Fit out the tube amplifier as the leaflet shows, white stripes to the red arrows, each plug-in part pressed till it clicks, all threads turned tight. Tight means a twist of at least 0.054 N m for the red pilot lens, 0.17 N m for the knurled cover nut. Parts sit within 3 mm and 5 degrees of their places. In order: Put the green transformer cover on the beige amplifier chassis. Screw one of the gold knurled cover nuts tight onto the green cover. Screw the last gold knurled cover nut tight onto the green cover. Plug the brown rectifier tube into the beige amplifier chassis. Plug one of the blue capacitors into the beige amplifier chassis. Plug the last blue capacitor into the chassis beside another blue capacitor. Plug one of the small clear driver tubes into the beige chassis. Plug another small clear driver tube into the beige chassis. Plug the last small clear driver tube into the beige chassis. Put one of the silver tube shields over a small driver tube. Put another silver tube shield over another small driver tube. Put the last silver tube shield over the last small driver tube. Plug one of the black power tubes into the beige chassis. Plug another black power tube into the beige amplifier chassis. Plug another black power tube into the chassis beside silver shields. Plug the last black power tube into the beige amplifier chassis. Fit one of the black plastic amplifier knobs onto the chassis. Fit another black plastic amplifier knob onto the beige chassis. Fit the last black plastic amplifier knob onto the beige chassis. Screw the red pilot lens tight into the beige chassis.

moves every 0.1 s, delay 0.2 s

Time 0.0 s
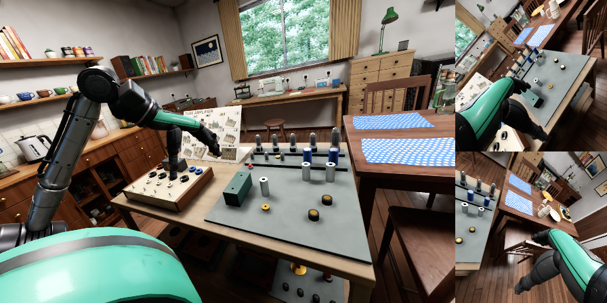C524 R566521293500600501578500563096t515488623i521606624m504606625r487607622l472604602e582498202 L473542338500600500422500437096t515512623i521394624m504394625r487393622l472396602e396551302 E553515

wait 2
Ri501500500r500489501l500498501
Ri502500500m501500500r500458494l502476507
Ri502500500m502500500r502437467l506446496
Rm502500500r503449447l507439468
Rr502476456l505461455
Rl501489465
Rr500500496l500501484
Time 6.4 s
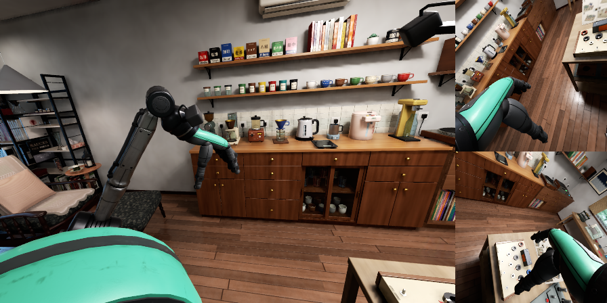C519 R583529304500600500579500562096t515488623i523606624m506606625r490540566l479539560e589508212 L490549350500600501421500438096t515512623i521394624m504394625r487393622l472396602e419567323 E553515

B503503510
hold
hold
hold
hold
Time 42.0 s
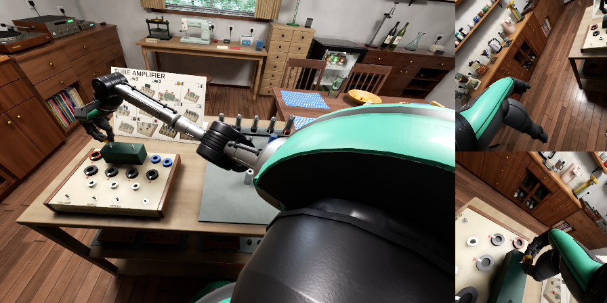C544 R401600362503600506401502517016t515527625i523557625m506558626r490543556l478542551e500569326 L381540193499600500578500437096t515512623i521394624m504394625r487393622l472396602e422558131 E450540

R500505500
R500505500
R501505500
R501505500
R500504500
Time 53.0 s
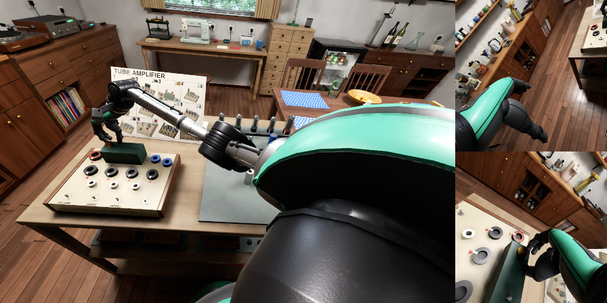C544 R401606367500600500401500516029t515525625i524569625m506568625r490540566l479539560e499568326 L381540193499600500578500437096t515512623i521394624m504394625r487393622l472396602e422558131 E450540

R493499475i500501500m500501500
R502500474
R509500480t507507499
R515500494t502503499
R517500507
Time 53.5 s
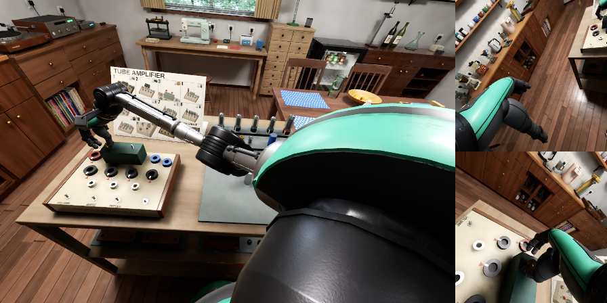C544 R401605357500600501401500516030t516525624i524569625m506570625r490540566l479539560e502572325 L381540193499600500578500437096t515512623i521394624m504394625r487393622l472396602e422558132 E450540

R514500518t499499500
R508500526
R500501526m499493498
R492501521m499493498
R486500507i499494499m500498500
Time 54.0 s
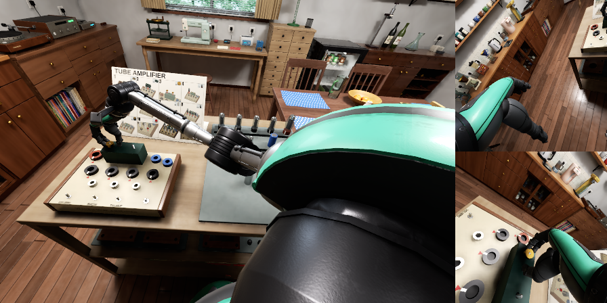C544 R404606366500600500401500516031t515524624i524572626m506569625r490540566l479539560e503571327 L381540193499600500578500437096t515512623i521394624m504394625r487393622l472396602e423558131 E450540

R483499493i500498499m500500501
R486499481i500499500
R493499477i500501500m500501500
R504500487
R511500501t507507500
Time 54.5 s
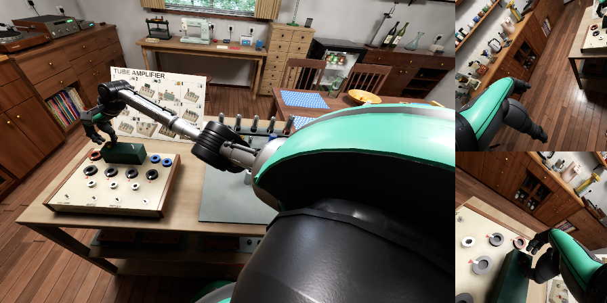C544 R399605362500600500401500516036t510518624i524569625m506569626r490540566l479539560e498569325 L381540193499600500578500437096t515512623i521394624m504394625r487393622l472396602e422558131 E450540

R509499505t504506500
R504500502t501502500
R501500501t499500500
hold
R501499499t499499500
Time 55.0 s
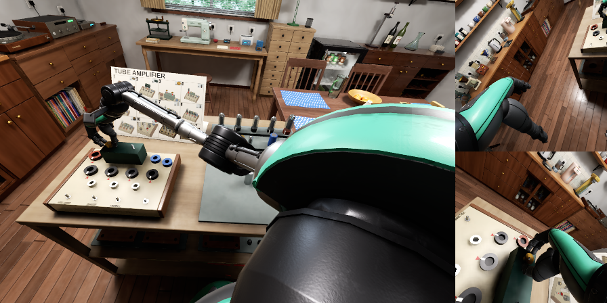C544 R402606362500600500401500516029t516525624i524569625m506569625r490540566l479539560e501571326 L381540193499600500578500437096t515512623i521394624m504394625r487393622l472396602e422558131 E450540

R507500492
R512500489
R511500502
R507500518m500495499
R499501524m500491498
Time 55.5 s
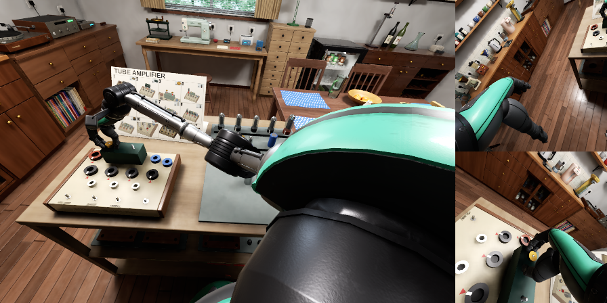C544 R405605360500600500401500516034t515524624i524570625m506576627r490540566l479539560e506573326 L381540193499600500578500437096t515512623i521394624m504394625r487393622l472396602e422558131 E450540

R492501521m500493498
R486500507i499494500m500498500
R483499493i500498500m500501500
R486499482i500499500
R493499475i500501500
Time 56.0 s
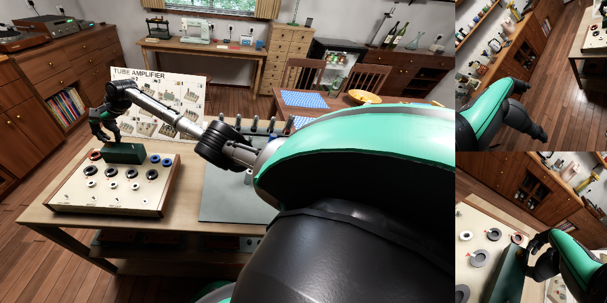C544 R400606366500600500401500516029t515524624i524568625m506568625r490540566l479539560e498567325 L381540193499600500578500437096t515512623i521394624m504394625r487393622l472396602e422558131 E450540

R502499474
R509499480t507507499
R515500494t503504499
R517500507t500501500e516503507
R514500519
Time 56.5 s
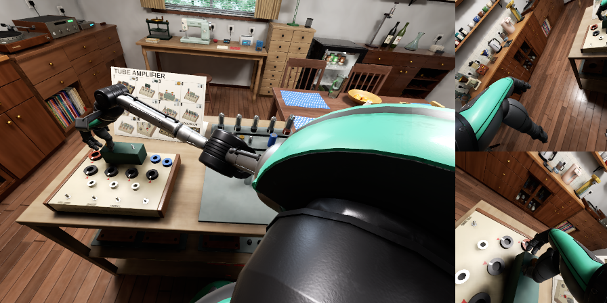C544 R402606357500600501401500517029t516525624i524569625m506569625r490540566l479539560e504574325 L381540193499600500578500437096t515512623i521394624m504394625r487393622l472396602e422558132 E450540

R508500526
R500501526m499493499
R492501521i499496499m499493499
R486500507i499494499m500499500
R483499493i500498500
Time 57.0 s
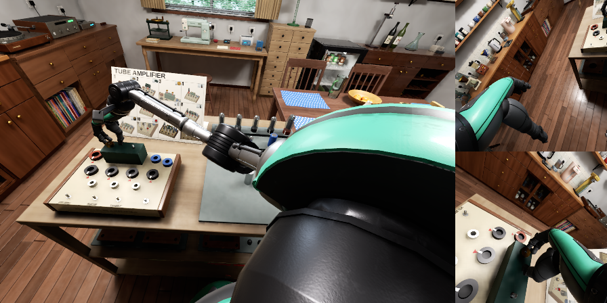C544 R404606367500600500401500516030t515525624i524570625m506569625r490540566l479539560e501569327 L381540193499600500578500437096t515512623i521394624m504394625r487393622l472396602e422558131 E450540

R486499481i500500501
R493499475i500501500
R502500474t505503500
R509500480t507507500
R515500494
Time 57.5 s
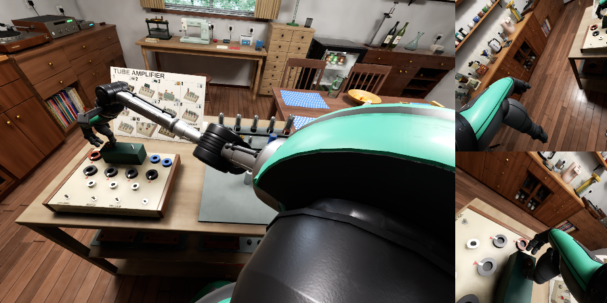C544 R399606359500600500401500516032t513522625i524569625m506569625r490540566l479539560e500571325 L381540193499600500578500437096t515512623i521394624m504394625r487393622l472396602e422558131 E450540

R517499507t500501500
R514500518t499499500
R508501526
R500501527m498493498
R492501521m499493498
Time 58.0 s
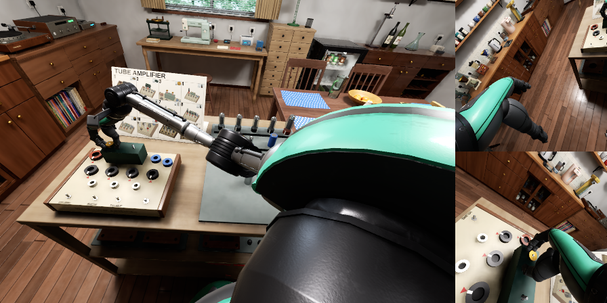C544 R405606363500600500401500516034t515524625i525573626m507574626r490540566l479539560e505572327 L381540193499600500578500437096t515512623i521394624m504394625r487393622l472396602e423558132 E450540

R486500507i499495500m500499500
R483499493
R486499481
R493499475i500500499
R502500474i500501500
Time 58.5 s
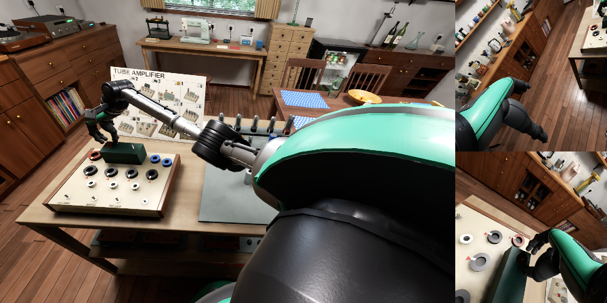C544 R399606364501600500401500516033t510521625i524569626m506569625r490540566l479539560e498568325 L381540193499600500578500437096t515512623i521394624m504394625r487393622l472396602e422558131 E450540

R509499480t507508499i500501500
R515500494t502504499
R517500507t500501500
R514500519
R509500527
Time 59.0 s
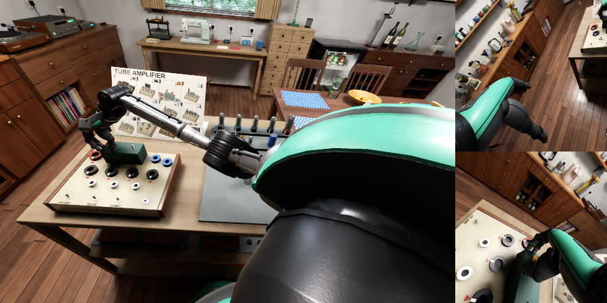C544 R404606358500600500401500516030t516525624i524570626m507572626r490540566l479539560e505574326 L381540193499600500578500437096t515512623i521394624m504394625r487393622l472396602e422558132 E450540

R500501526m499493498
R492501521i498496499m499493498
R486500507i499495499m500499500
R483499493
R486499482i500500501
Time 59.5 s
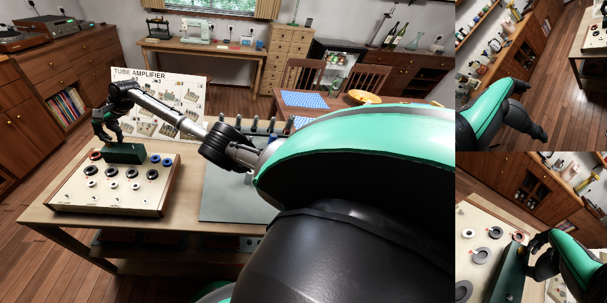C544 R402606367500600500401500516029t515524625i524569625m506568625r490540566l479539560e499568326 L381540193499600500578500437096t515512623i521394624m504394625r487393622l472396602e422558131 E450540

R493499477i500501500
R504499487
R511499499t509507500
R509499505t505506499
Rt501501500
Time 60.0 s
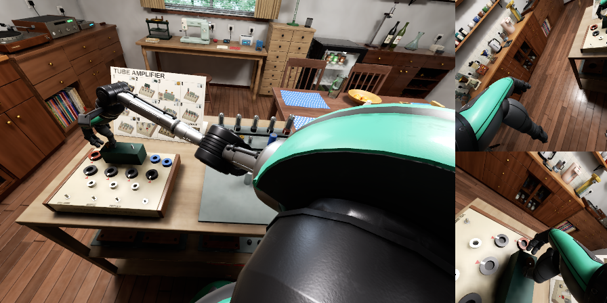C544 R401606362500600500401500516031t515524625i524570625m506569625r490540566l479539560e501571326 L381540193499600500578500437096t515512623i521394624m504394625r487393622l472396602e422558131 E450540

R501500501
hold
Rt499499500
hold
Rt499505500i500496500m500495500
hold
R500500500500501500500t500506500i500496500m500495500
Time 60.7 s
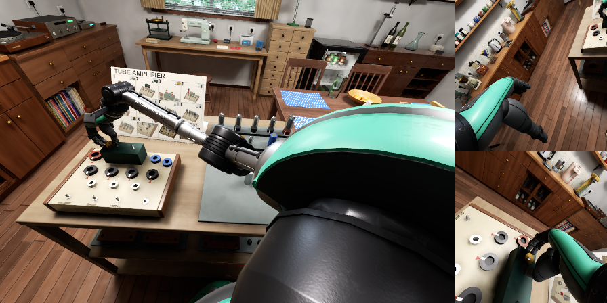C544 R402606362500600500401500516030t515524625i524570625m506569625r490540566l479539560e501571326 L381540193499600500578500437096t515512623i521394624m504394625r487393622l472396602e422558131 E450540

Rt500505500i500496500m500495500
Rt500500499i500496501m500494500
Ri500496500m500499499
R500500500500501500500i500495500m500500499
R500500500i500493500
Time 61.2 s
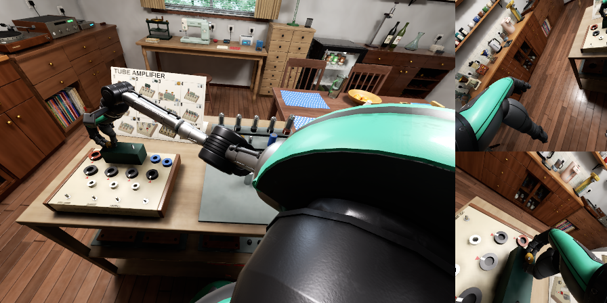C544 R402606362500600500402500517020t515528624i524563626m507563626r490540566l479539560e501571326 L381540193499600500578500437096t515512623i521394624m504394625r487393622l472396602e422558131 E450540

R500499500500504500500t501506499i499497499m500495499
R500499500500510500500t502516496i498493497m499490497r500500498l500500498e504501502
R501500500500514500500t502518495r500500497l501500497
R501499500500515500500t502519495i499492497m499491496
R500499500500515500500t503519494i498491497m500490496r500500497l501501497
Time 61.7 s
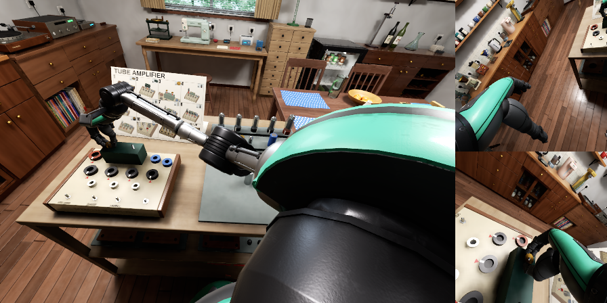C544 R402606362500600500404500528017t514529624i524560625m506562625r490540565l479539559e503572326 L381540193499600500578500437096t515512623i521394624m504394625r487393622l472396602e422558131 E450540

R500499501500515500500t504520493i498490496m500489495r500500497
R500499501500516500500t505523492i497489496m500488495l500500498
R500499501500516500500t506525490i497487495m499487494r500500497l500500498
R500499500500515500500t507526490m499486494l500500498
R500499501500515500500r500501497l500501498
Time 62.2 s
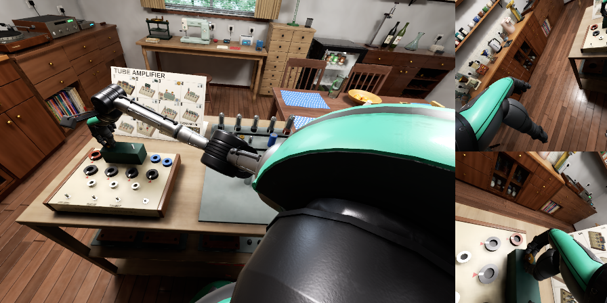C544 R402606362500600500418500557015t512531624i524560625m506561625r491540560l479540554e502574324 L381539193499600500578500437096t515512623i521394624m504394625r487393622l472396602e422558131 E450540

R500499501500513500500m500486493l500501498
R501499501500509500500
R501499501500507500500t508526490r499501499l500501499
R501499501500506500500
R501499501500505500500
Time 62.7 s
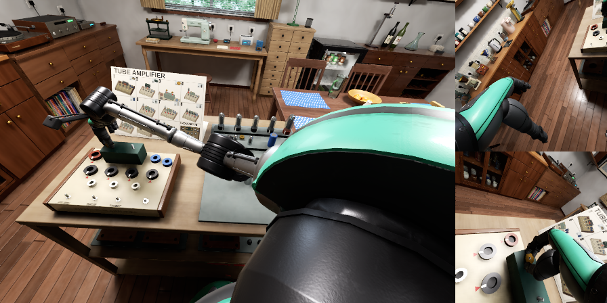C544 R402606362500600500430500571015t512531624i524560625m506561625r491541557l479541552e500574323 L381540193499600500578500437096t515512623i521394624m504394625r487393622l472396602e422558131 E450540

R501499501500505500500t509526490r500501499
R501499501500506499500
R501499501500506499500
R501500501500505500500
R501500501500505500500
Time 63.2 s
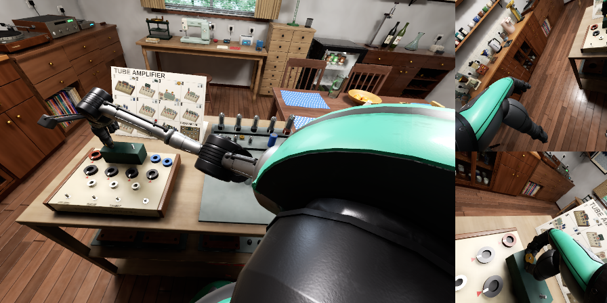C544 R402606362500600500437500578015t512531624i524560625m506562625r490542556l478542551e499574322 L381540193499600500578500437096t515512623i521394624m504394625r487393622l472396602e422558131 E450540

R501499500500506500500t511527490r500501500
R501500500500506500500
R501500501500506500500
R501500500500506499500
R501500500500505499500
